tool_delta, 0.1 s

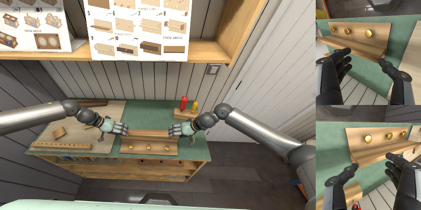R 118 647 346, -50 86 12, -86 -50 -2, 67, tips 0 -35 145, 23 49 146, 0 50 147, -23 50 147. L -234 645 361, 51 86 8, -86 50 11, 66, tips 0 34 145, 23 -50 147, 0 -50 147, -23 -49 146. Base. Head 2 47. Camera 1642, 0 73 68, 100 0 0

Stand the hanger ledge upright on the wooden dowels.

R497508486500500500516t500485499i500500500m500499500r500500500 L497492487500500500515t500516500i500500500m500500500r500500500 B500500500 E499500
